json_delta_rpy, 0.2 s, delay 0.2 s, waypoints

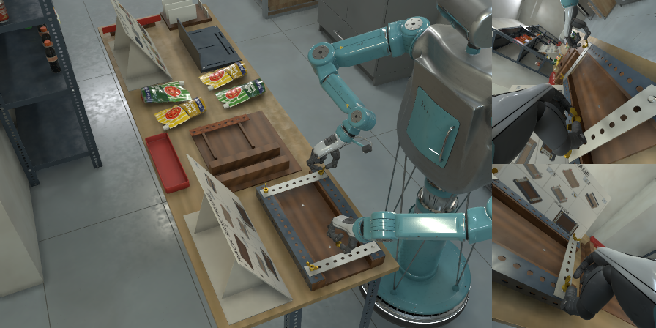R 439 -116 922, 8 -2 -100, 97 -25 9, 10, tips 17 29 106, 17 65 108, 6 43 74. L 559 189 944, 25 -4 -97, -18 98 -8, 4, tips 17 -32 106, 18 -59 108, 6 -44 68. Base. Camera 1116 949 2178, -26 -67 -70, -92 39 -3

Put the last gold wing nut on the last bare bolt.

{"right": {"position": {"x": 1.0, "y": 34.6, "z": 36.2}, "rotation": {"roll": -0.4, "pitch": -1.3, "yaw": 17.4}, "thumb": {"thumb_x": -0.9, "thumb_y": -0.2, "thumb_z": 0.0}, "index": {"index_x": -0.1, "index_y": -0.3, "index_z": 0.0}, "middle": {"middle_x": 0.0, "middle_y": 0.1, "middle_z": -0.3}}, "left": {"position": {"x": -80.8, "y": 20.2, "z": -11.9}, "rotation": {"roll": 0.0, "pitch": 0.1, "yaw": 13.3}, "grip": 0.01, "thumb": {"thumb_x": 1.0, "thumb_y": -2.0, "thumb_z": -1.0}, "index": {"index_x": 1.0, "index_y": 3.9, "index_z": -2.1}, "middle": {"middle_x": -0.1, "middle_y": -0.2, "middle_z": -0.3}}, "base": {"forward": -0.2, "left": 0.1, "turn_left": 0.0}}
